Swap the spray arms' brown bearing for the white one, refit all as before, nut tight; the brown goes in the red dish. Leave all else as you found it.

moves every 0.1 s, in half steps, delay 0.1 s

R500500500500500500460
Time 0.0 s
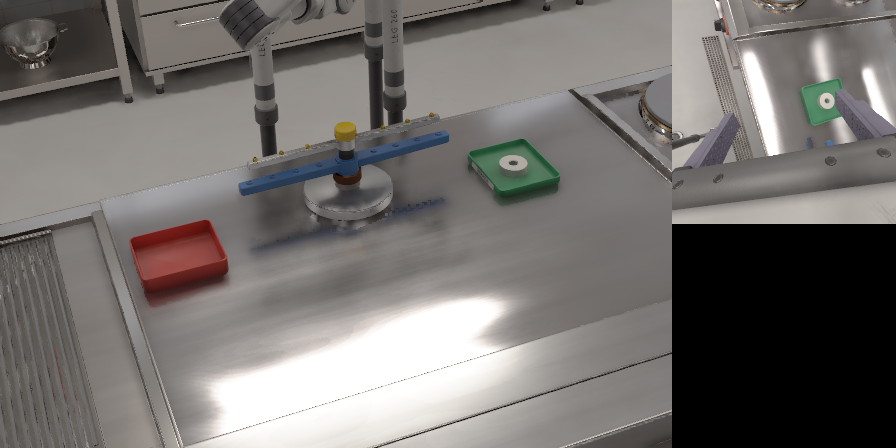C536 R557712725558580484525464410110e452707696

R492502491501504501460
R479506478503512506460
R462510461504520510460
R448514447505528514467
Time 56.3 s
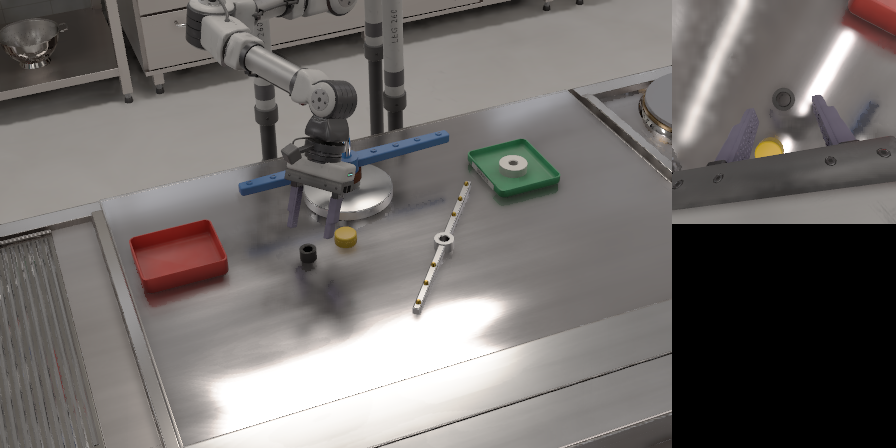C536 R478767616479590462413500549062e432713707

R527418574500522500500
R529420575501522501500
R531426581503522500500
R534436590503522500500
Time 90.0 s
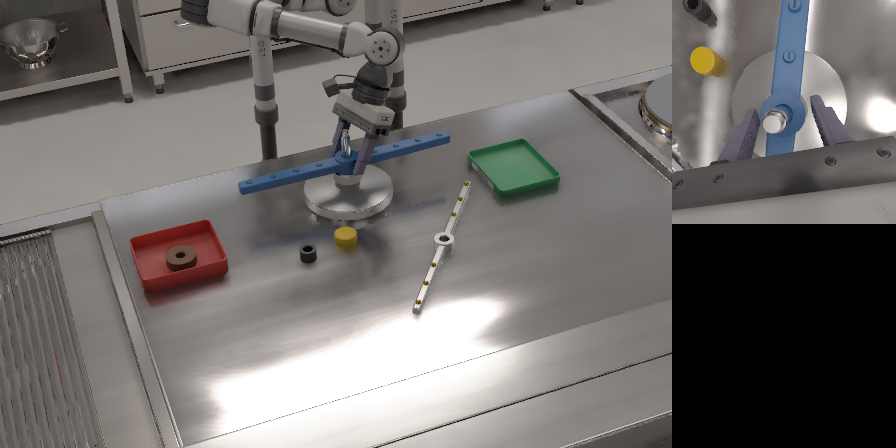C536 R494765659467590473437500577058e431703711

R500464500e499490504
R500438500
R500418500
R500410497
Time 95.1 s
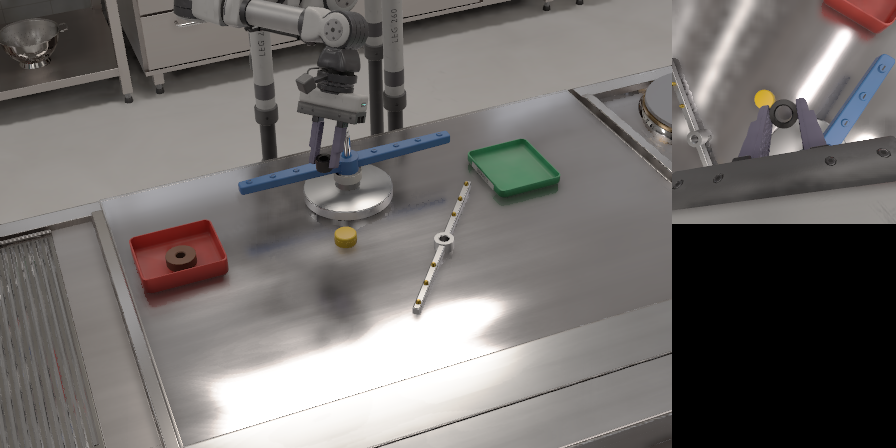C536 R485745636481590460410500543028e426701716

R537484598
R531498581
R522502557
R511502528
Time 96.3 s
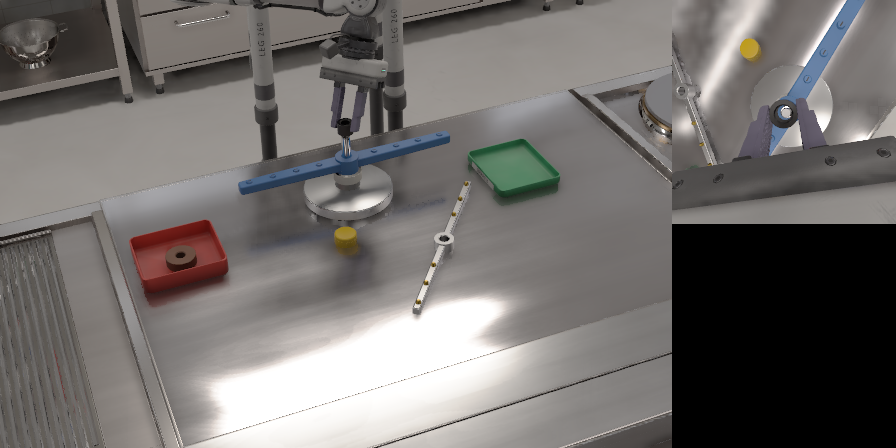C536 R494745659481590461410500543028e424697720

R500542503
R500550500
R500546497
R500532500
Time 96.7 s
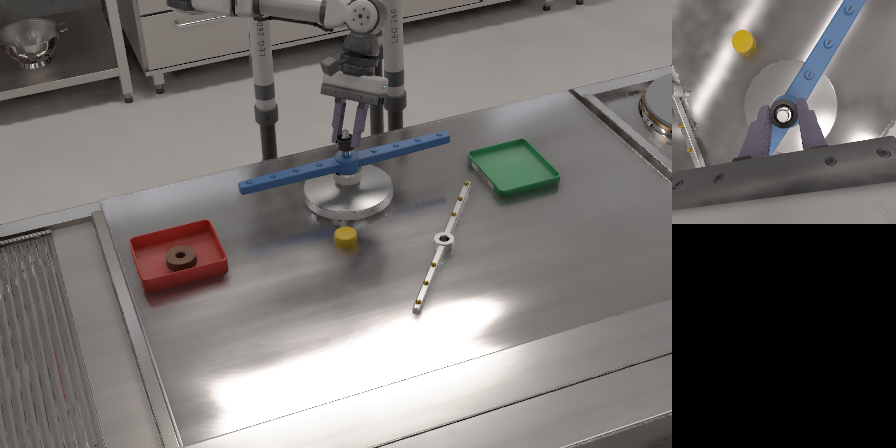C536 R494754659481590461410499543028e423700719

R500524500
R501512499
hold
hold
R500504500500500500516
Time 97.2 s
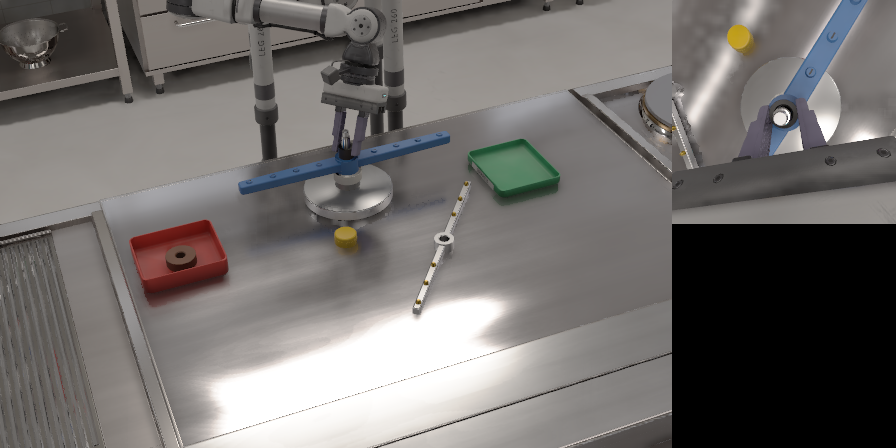C536 R494757659481590461410500543028e423703719

hold
hold
R500504500503500500500
hold
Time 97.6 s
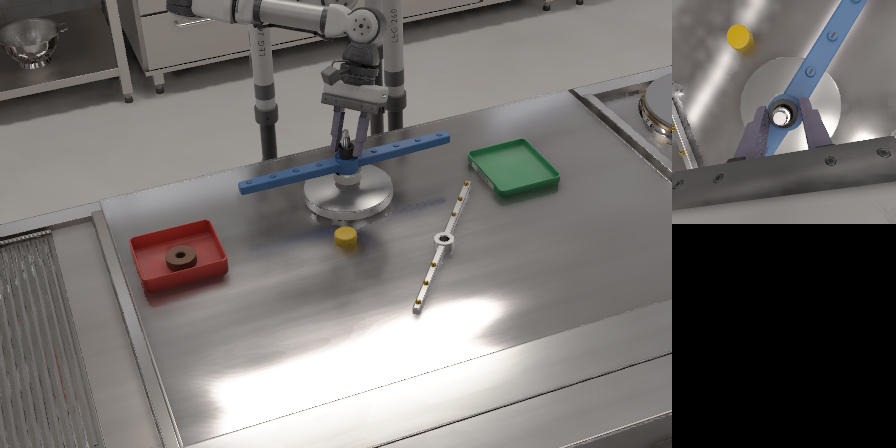C536 R494758659481590461410500543042e423703719

hold
R500486500
R500464500
R501440499
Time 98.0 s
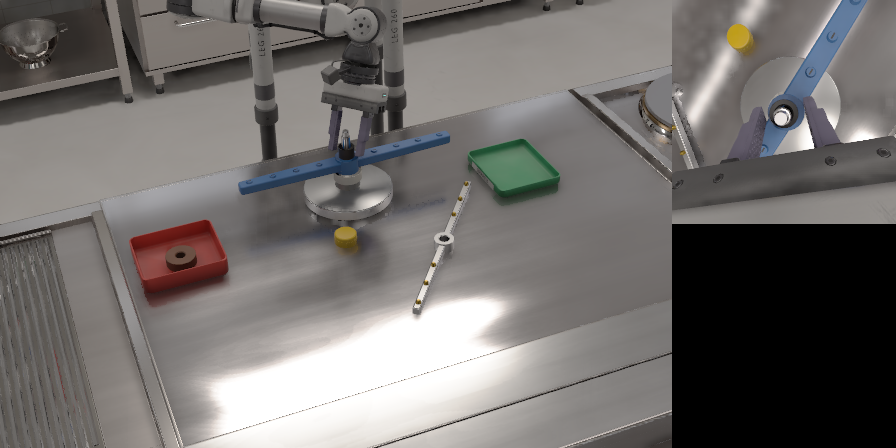C536 R494756659481590461410500543044e423702719

R501420499
R506422492500498500512
R519440482500494500500
R537468461500490500500
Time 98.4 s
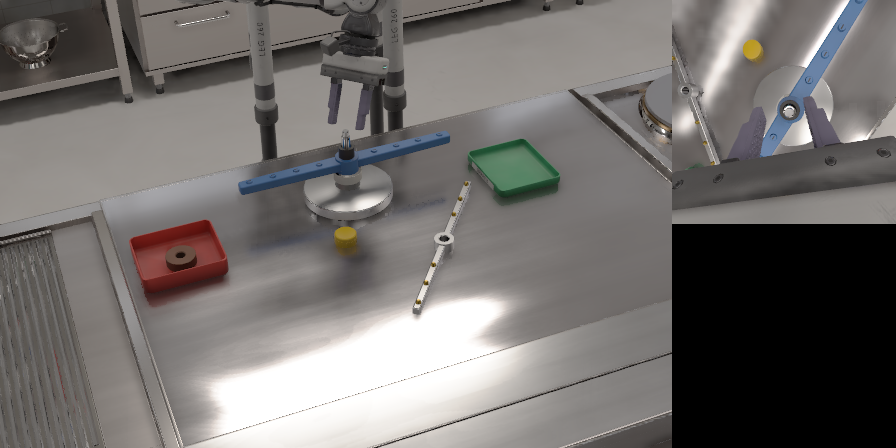C536 R495741658482590461409500542044e424696720

R559496440500486500500
R570518429500482500500
R575534425500480500500
R573546426497478500500
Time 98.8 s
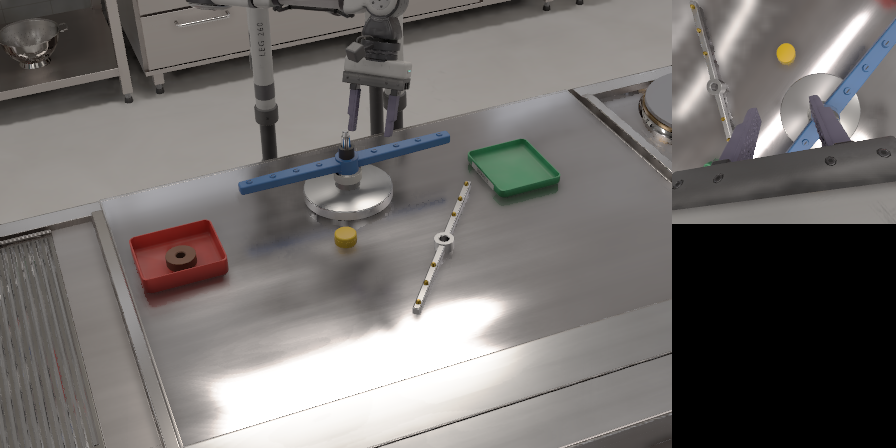C536 R507741646486590460405499532056e434695712

R570556429497478500500
R568560432499480499500
R568562432500480500500
R568564432500480500500
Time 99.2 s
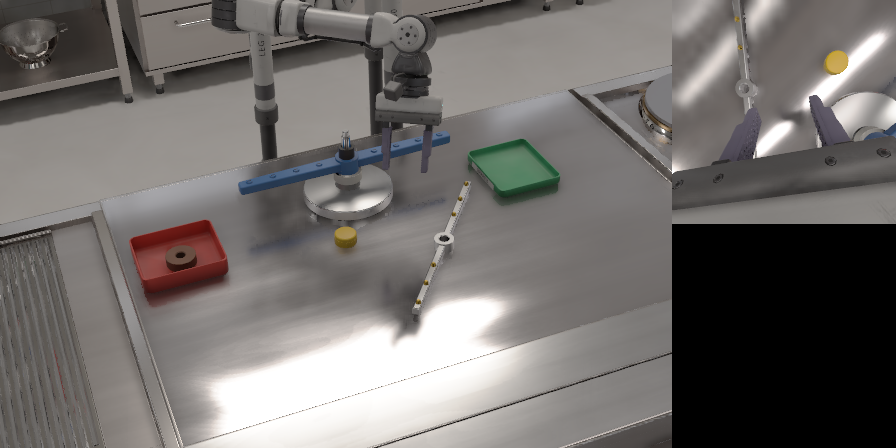C536 R522752631492590458402500518056e446702700

R566562436499480499500
R556554446499482499500
R540540458497486500500
R524524474497492500500
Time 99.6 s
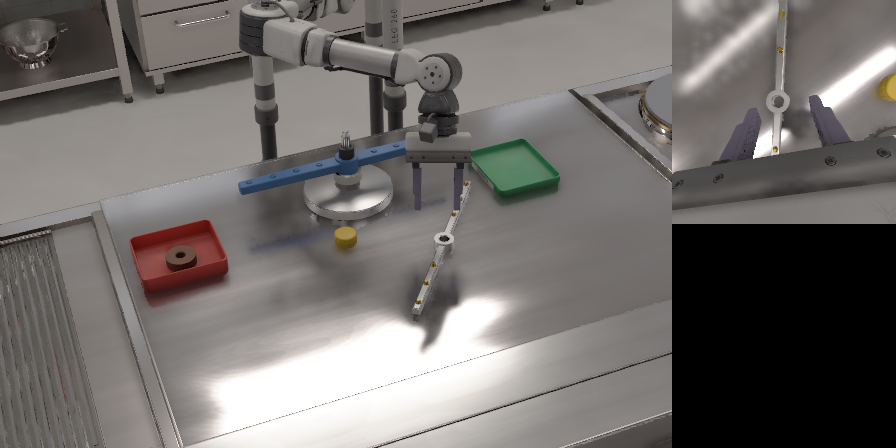C536 R534764618497590457400499505056e459710693

R511512489499496499500
hold
hold
hold
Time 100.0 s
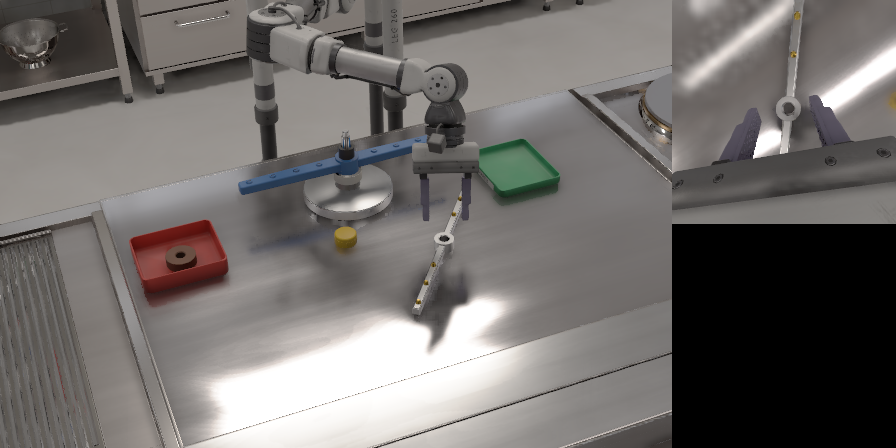C536 R537766616499590457400500502056e462713691

R499516499
R499534499
R497550500
R499554501
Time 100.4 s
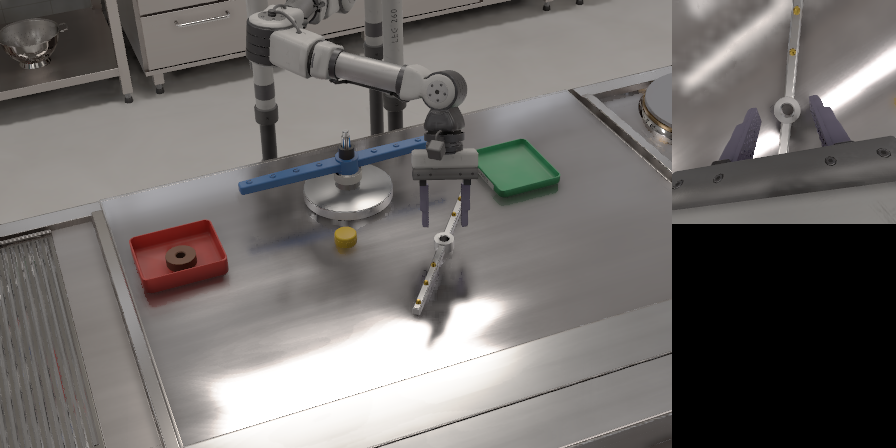C536 R536770616499590457400500502056e461714691

R500546500
R501534501
R500518500
hold
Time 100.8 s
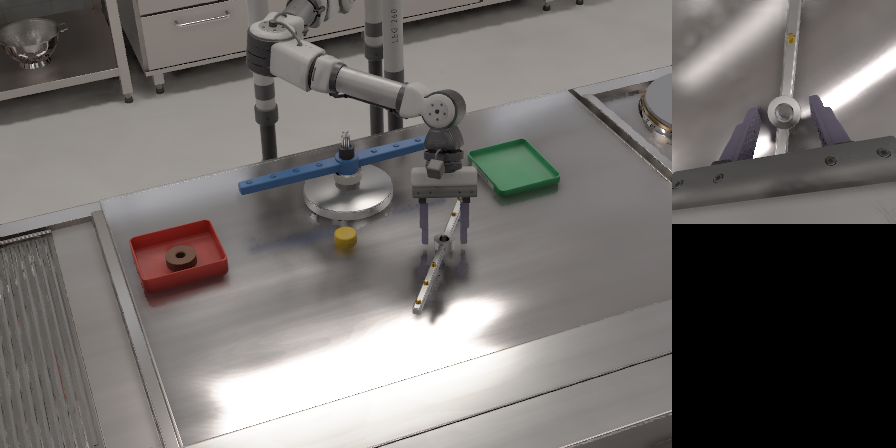C536 R536779616499590457400500502056e461719690

hold
R500500500500500500466
hold
hold
hold
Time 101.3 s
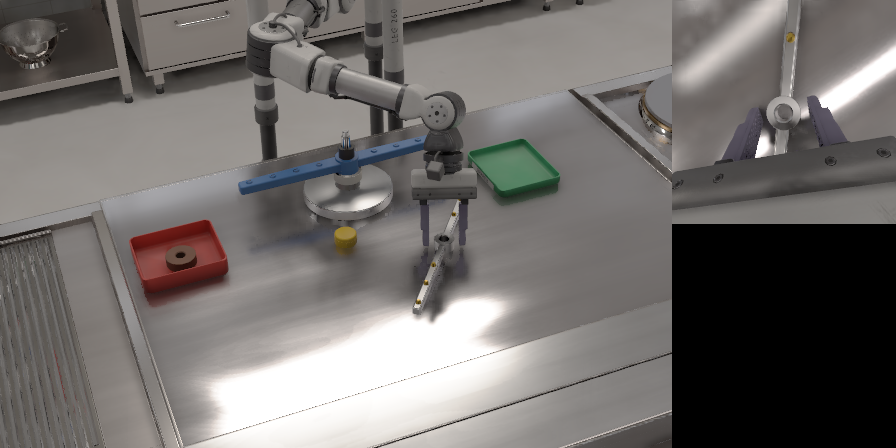C536 R536779616499590456400500502045e461719690

hold
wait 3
R499478501500502500500
R496454504500506500500
R481434518500516500500
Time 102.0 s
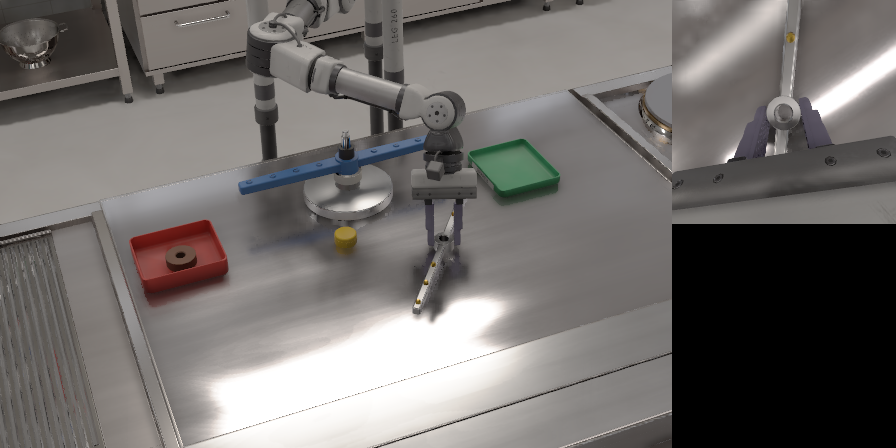C536 R536778616499590457400500503035e461719691

R467426535500526500500
R451424550499534501500
R443426559499536501500e460458525
R438430563500538500500e457460528
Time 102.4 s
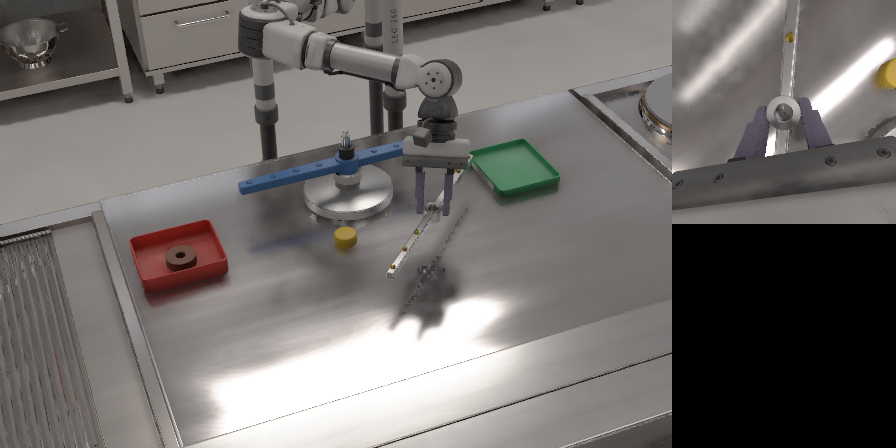C536 R530764622492590457402500519035e457710693

R438430563500538500500
R437428564501538501500
R435432565501538501500
R431444570500538500500
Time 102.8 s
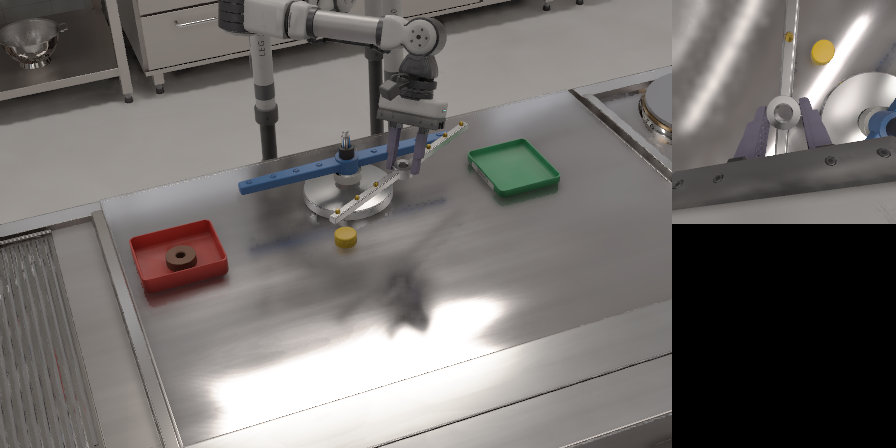C536 R517750635481590461410500545034e448701700

R428456572500538500500
R425474575501536501500
R430488574501534501500
R443496559500528500500
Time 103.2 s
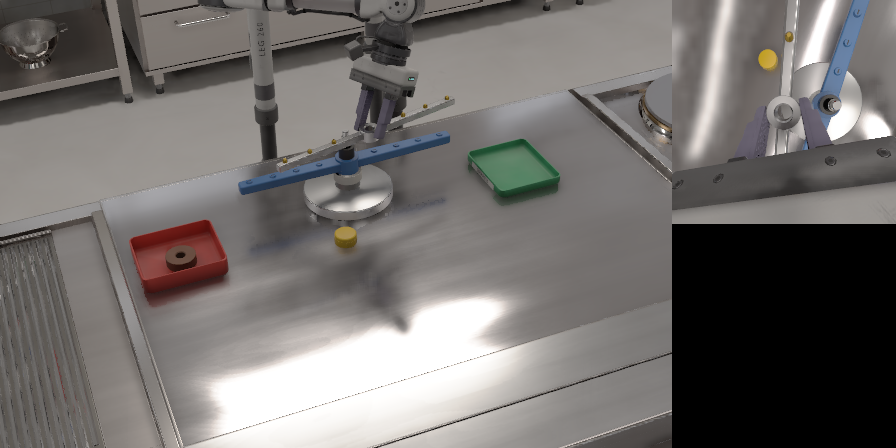C536 R503741650471590467425500567034e439694708

R461500540500520500500
R478502521
R493500507
hold
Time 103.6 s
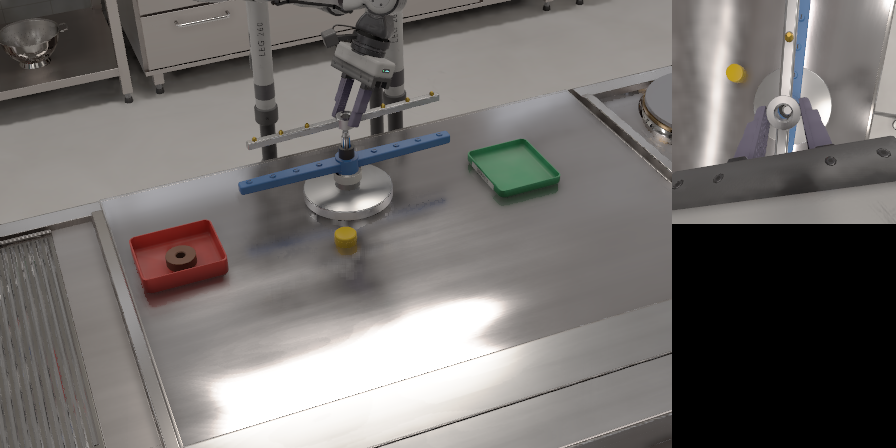C536 R494741659466590472436500577034e432693714

hold
R501508501
R501518501
R501522501
R500522500
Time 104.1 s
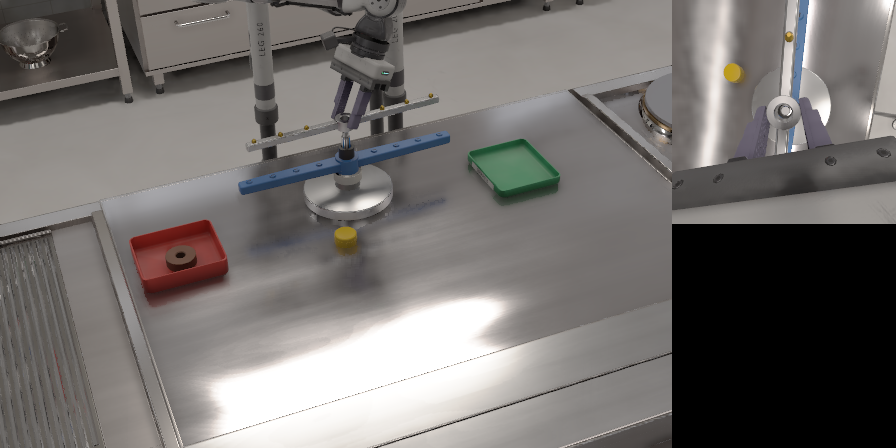C536 R494743660467590472436500577034e432693714

R500522500
R500522500
R500524500
R500524500
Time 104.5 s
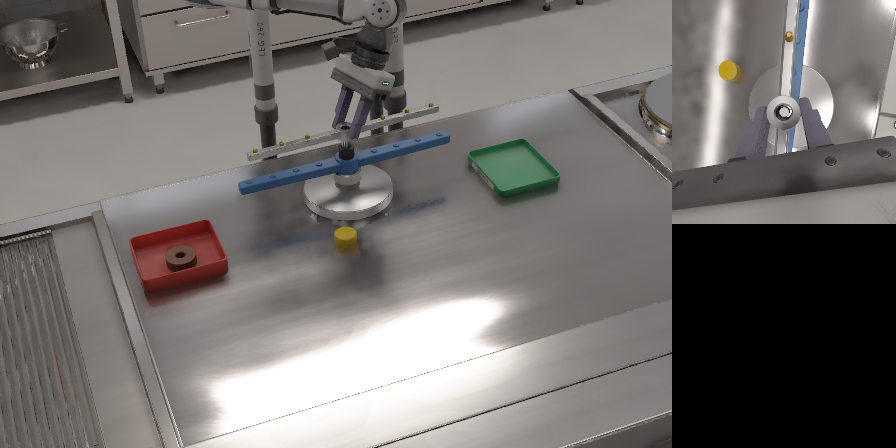C536 R494747659466590472436500577034e432695713

R500520500
R500514500
hold
hold
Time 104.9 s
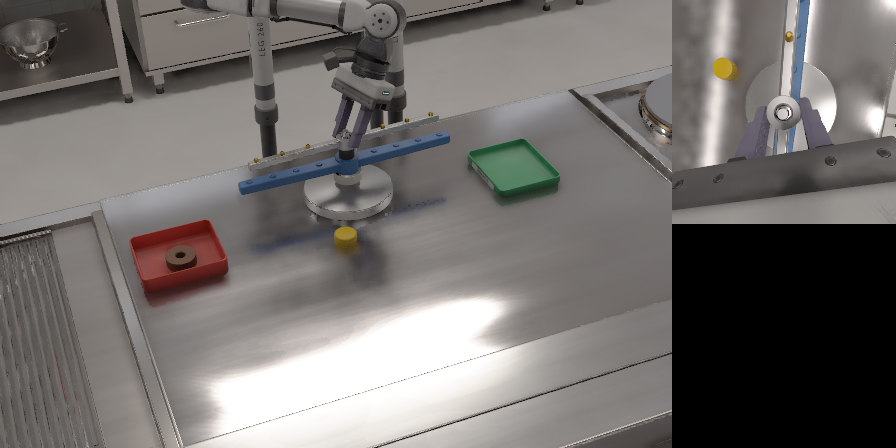C536 R494752659467590472436500577034e431697713

R500504500500500500516
hold
hold
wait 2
R500500500
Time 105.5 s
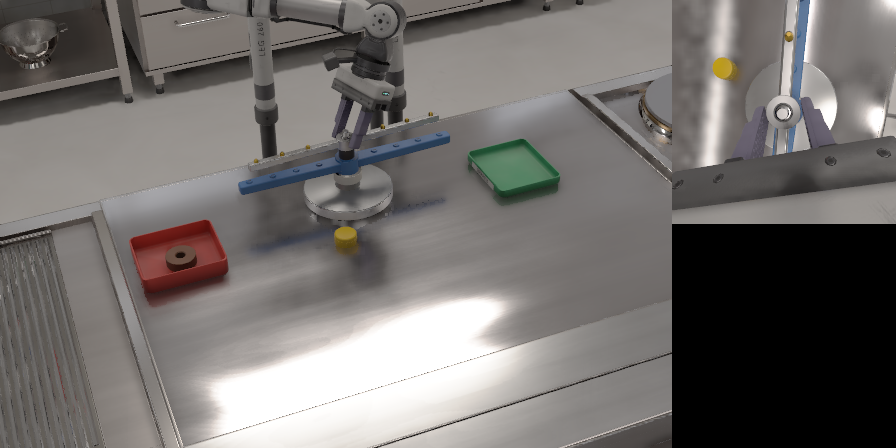C536 R494752659467590472436500577046e431697713

R499494501
R500476500
R500454500
R500438494501496499500e504482507
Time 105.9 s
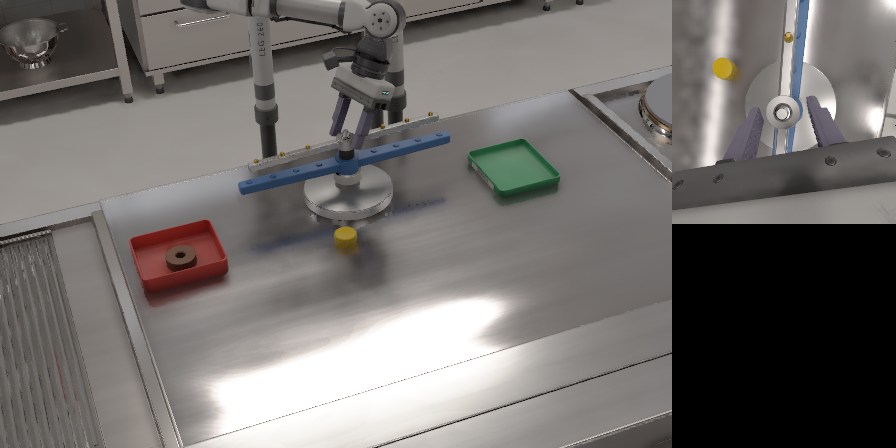C536 R494751659467590472436500577050e431697713

R500438486503490497509
R499456470506480494500
R498478455509470492500
R498498449511466492500
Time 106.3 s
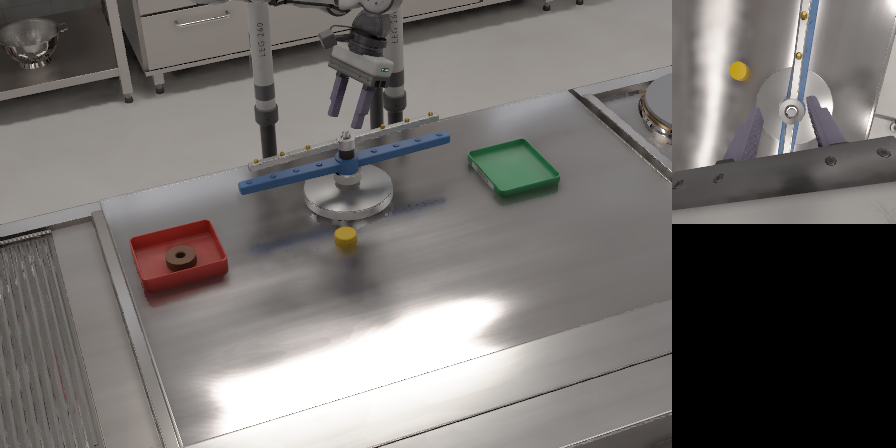C536 R494739656471591471430500572051e431694715

R498508446511464492500
R499518448511464492500
R499522448511464492500
R499528453513464493500
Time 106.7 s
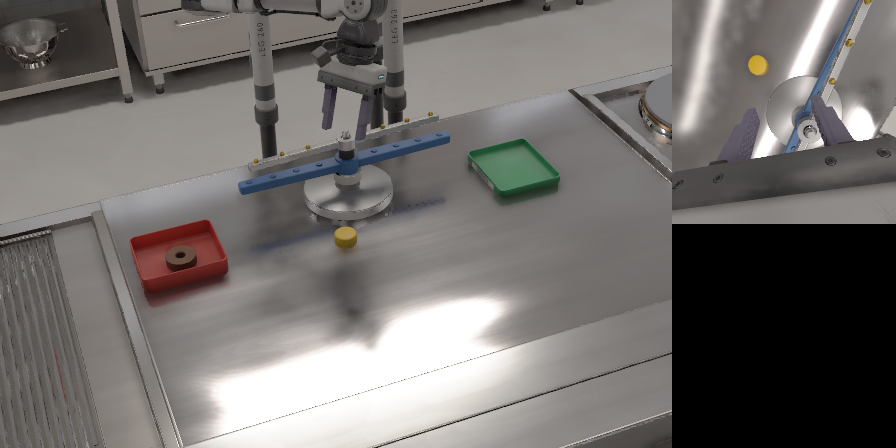C536 R493740645483595474415499552059e431700712

R499534456513464493500
R499540462513464496500
R498544466513464496500
R500544469514464497500
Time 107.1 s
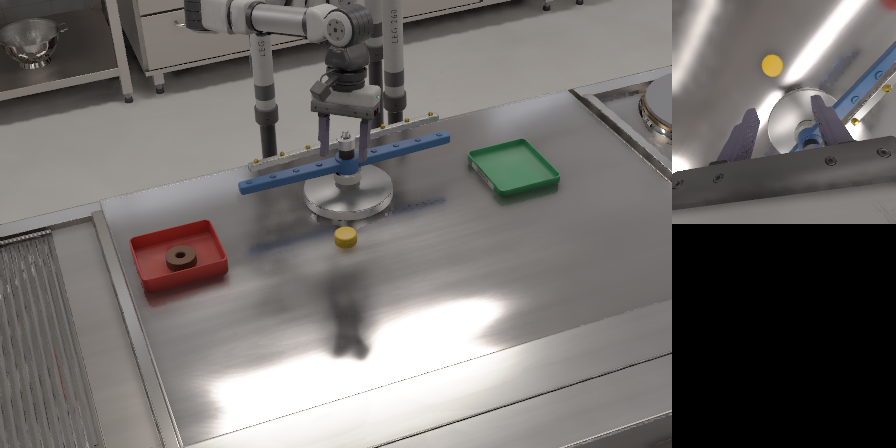C536 R493747636494598480404500528059e432707708

R499546470514464497500
R499546470513464499500
R498546472514464500500
R499546473514464500500
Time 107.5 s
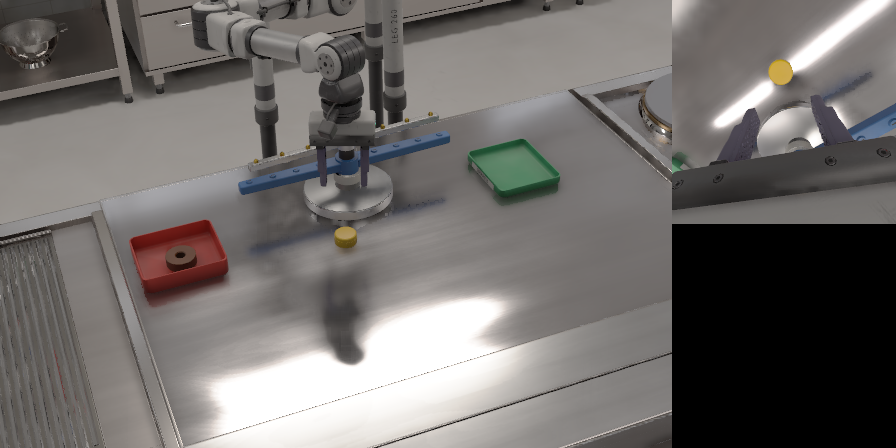C536 R493756630500599489400500502059e436713704

R500544475513466502500
R499534479510474502500
R500522486507482502500
R499512493
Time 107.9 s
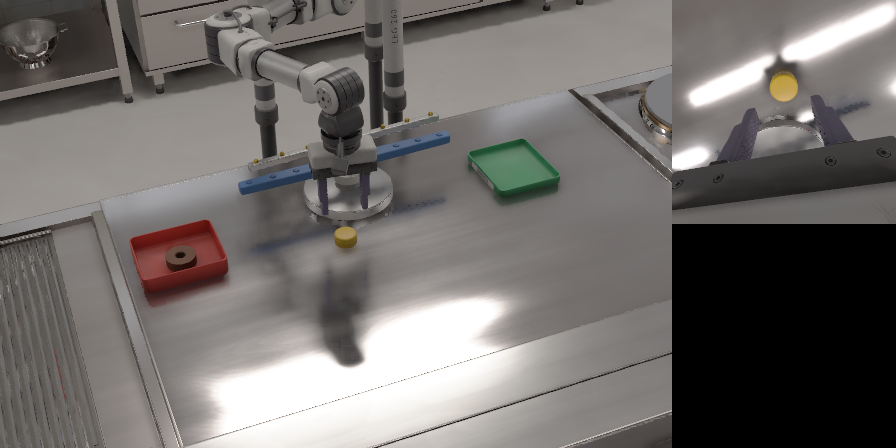C536 R493765624500600499402500479059e442718699

R500504497
hold
hold
hold
R500516500
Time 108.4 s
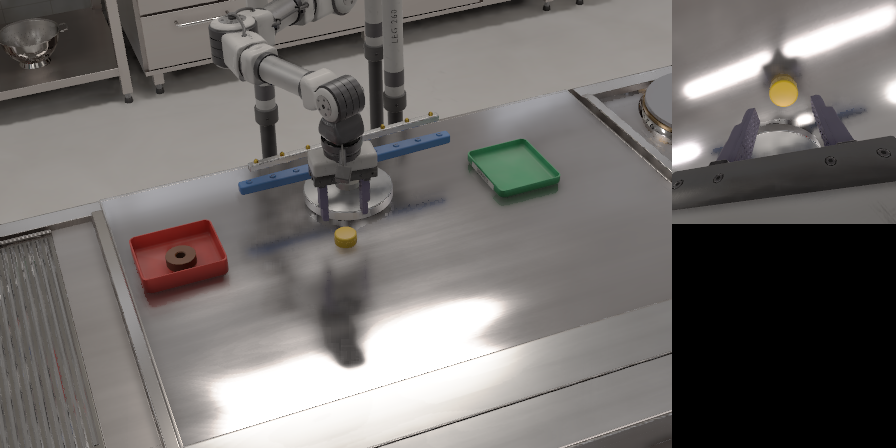C536 R493767623500600500403500475059e444718698

R501536499500498500500
R503552500
R503554500
R499546501
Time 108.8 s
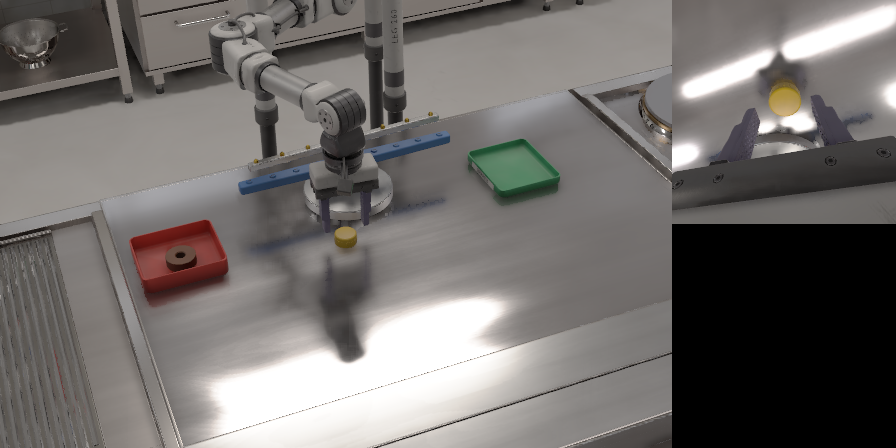C536 R493774623500600501403500474059e443721698

R499534499
R500518500
hold
hold
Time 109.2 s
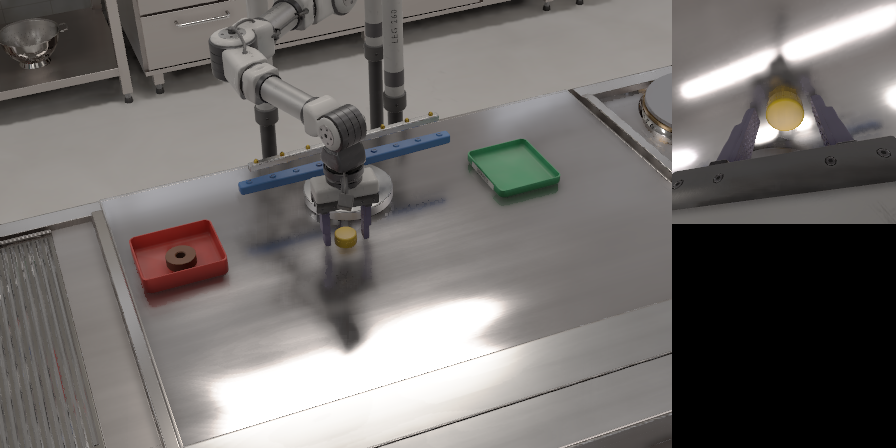C536 R493780623500600501403500474059e443725698

R500500500500500500466
hold
hold
hold
hold
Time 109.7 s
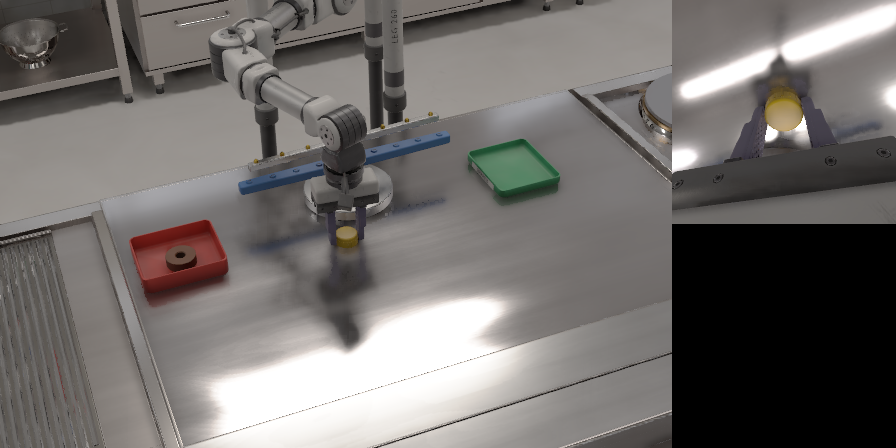C536 R493780623500600500403500474039e443725698

hold
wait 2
R500480500500498500500
R499460501500494500500
R500444506500482500500
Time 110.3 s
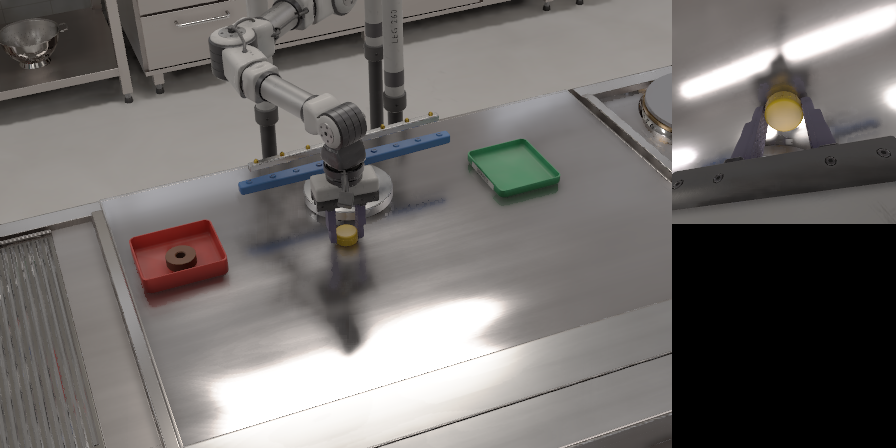C536 R493778623500600500404500473039e443725698

R500440514500472500500
R501440521500466500500
R500442525500464500500
R501442527500462500500e487484510
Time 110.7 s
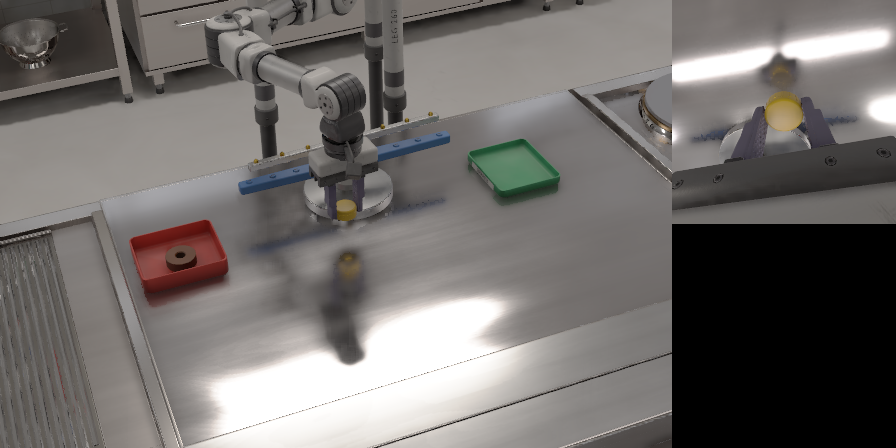C536 R493766627500600500411500455039e441719699

R501442527501462499500e487480513
R502444528501462499500e488466514
R501444530500464500500e488452517
R499446534501464501500e488452520
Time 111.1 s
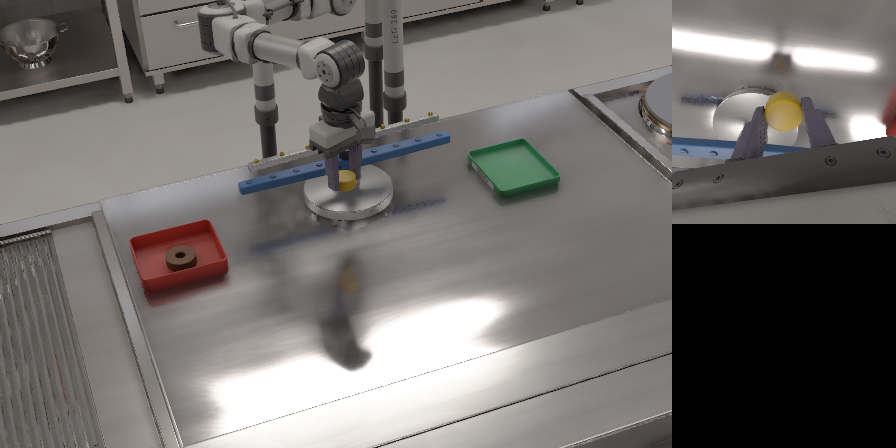C536 R493754633500600500427500432039e439713702

R501450538501464501500e486466520
R501458547501464499500
R501466552501464499500e474474528
R501476558501464499500e474464534
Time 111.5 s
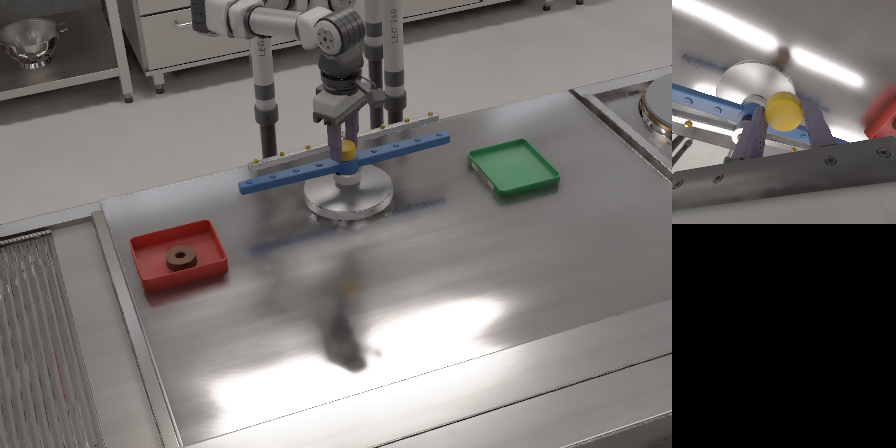C536 R494744641500600500447500415039e435706706

R503484561500464500500e473476532
R502496562501464501500e471494528
R501502558503466500500
R499502545501474499500
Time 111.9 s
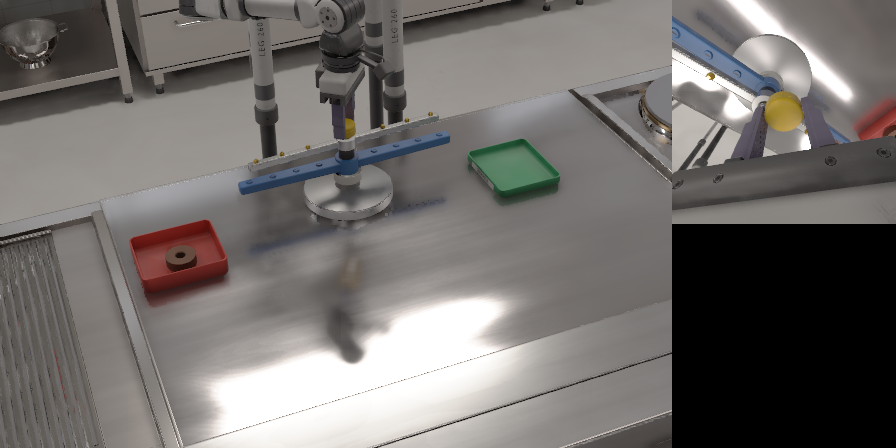C536 R494741654499600500471499404039e429701713

R502500531501482499500
R501500516
R500502506
R500500500500500500500
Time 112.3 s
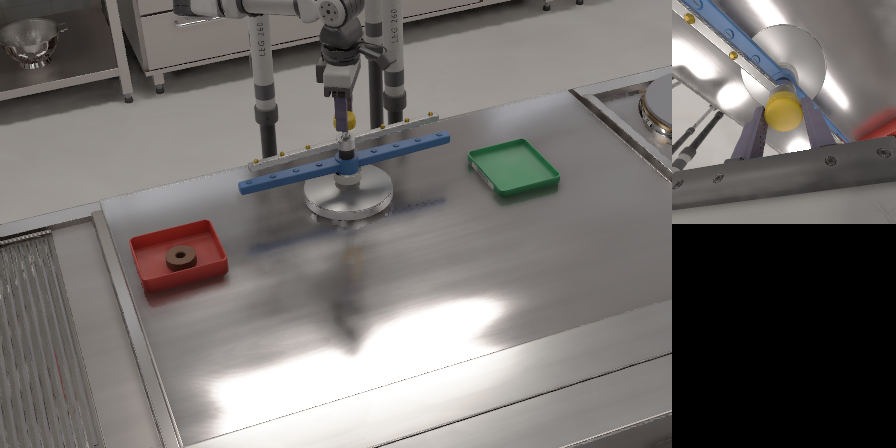C536 R494742660500600500482500402039e426702716

R500500500
hold
R500508500
R501514499
R501516499
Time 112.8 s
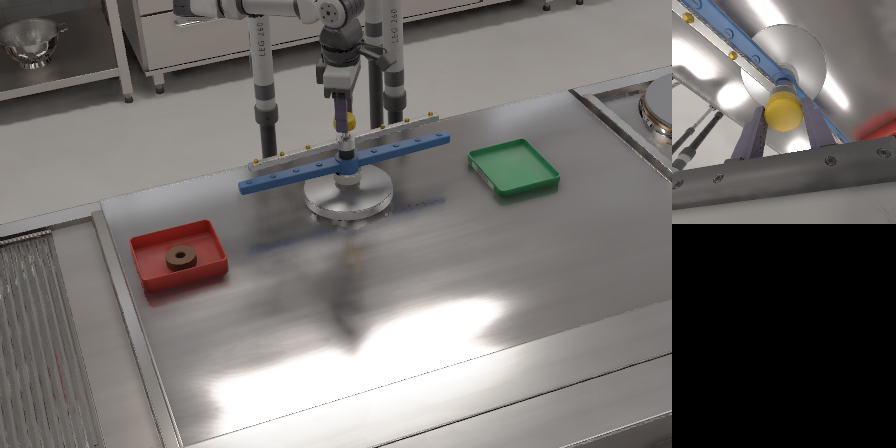C536 R494743660500600500482500402039e426702716

R500514500
R500514500
R500512500
R500510500
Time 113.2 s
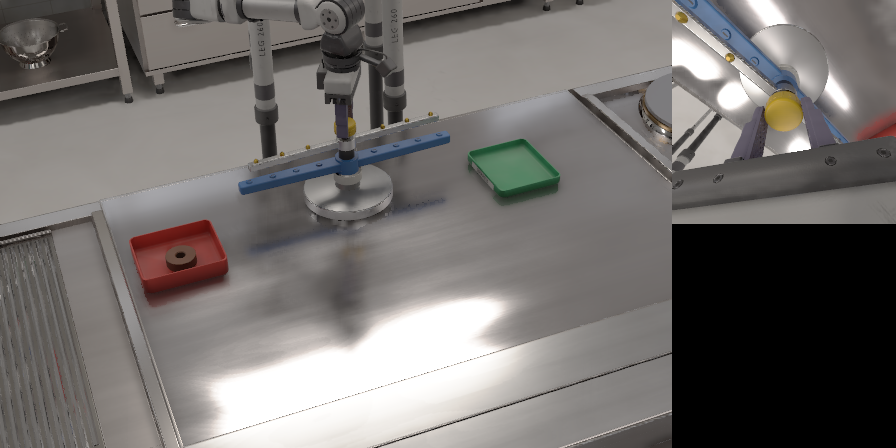C536 R494745660500600500482500402039e426704715

R500504497
hold
hold
R500504497500546500500
R500504497499592501500
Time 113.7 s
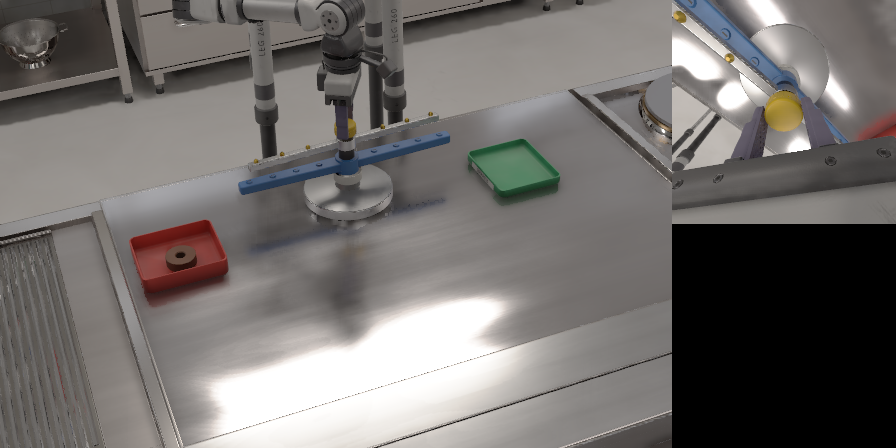C536 R494746660500600500480500402039e425704715

R499504499499614501500
R499504499499618501500
R499504499499618501500
R499504499499618501500e504472510
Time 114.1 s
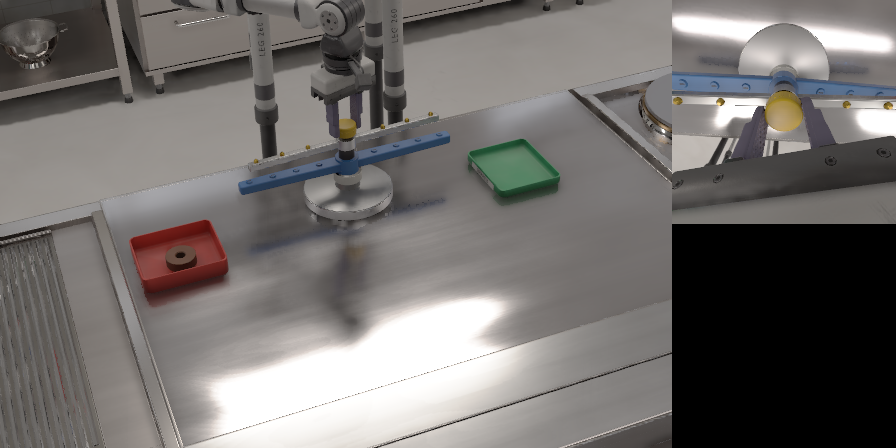C536 R494746660500600501415501447039e426698718

R499504499499618501500e501494501
R499504499500618503500
R499504499499618504500e501502499
R499504499499618504500e501500499
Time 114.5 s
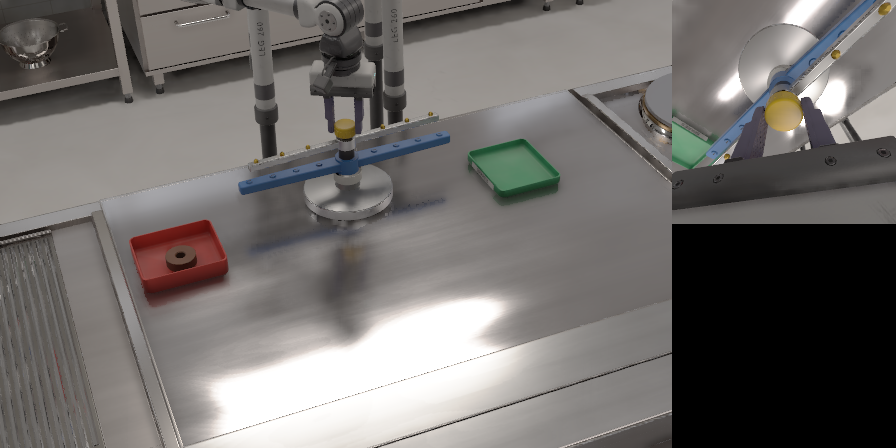C536 R494746660501600500404501527039e426695719

R499504499500618503500e500504497
R499504499500618503500e501498499
R499504499500618503500e503494500
R499504499501610501500e501506496
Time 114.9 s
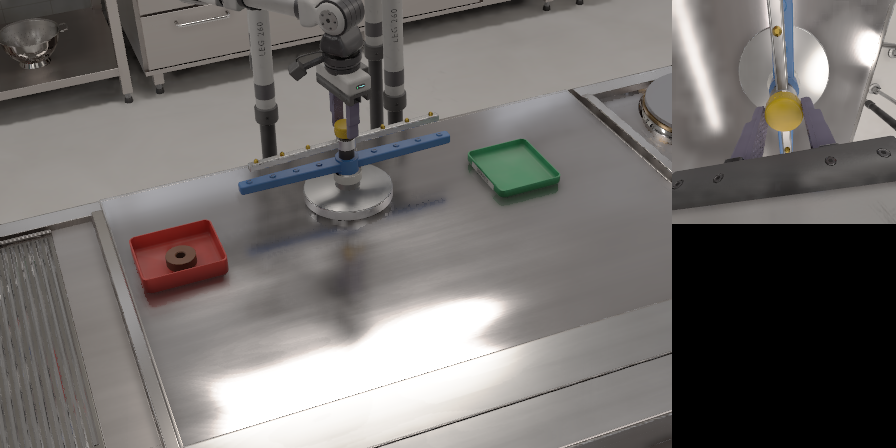C536 R494746660500600499455501589039e426695719

R499504499501570501500
R499504499501528501500
hold
R499504499501502501500
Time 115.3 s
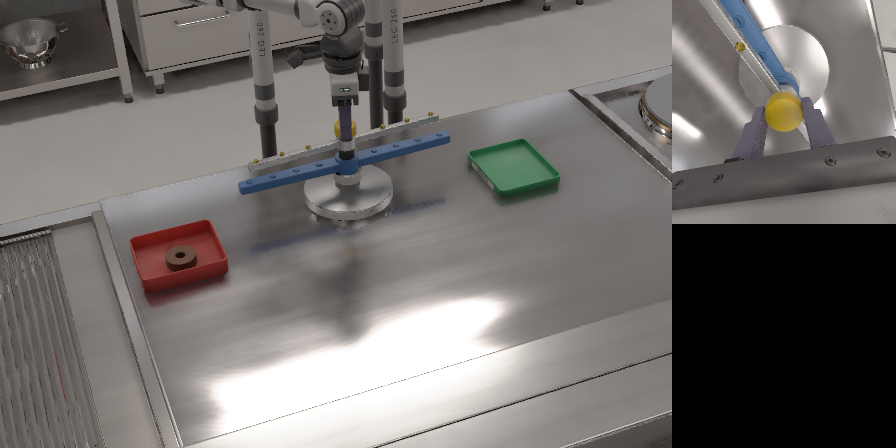C536 R494746660500600499495501600039e426696719

hold
R499504499501502501511
hold
R499504499501500501500
hold
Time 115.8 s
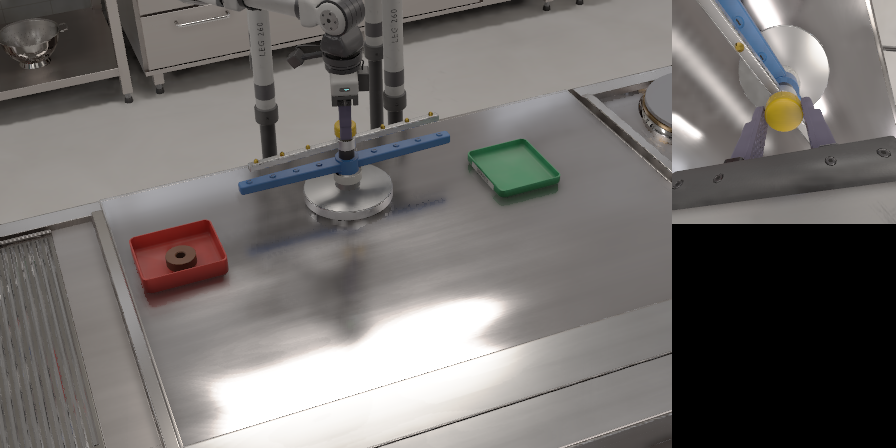C536 R494746660500600500496500600044e426695719

R500498500500492500500
R501498501500456500500
R500500500501418499500
R500500500501396499500
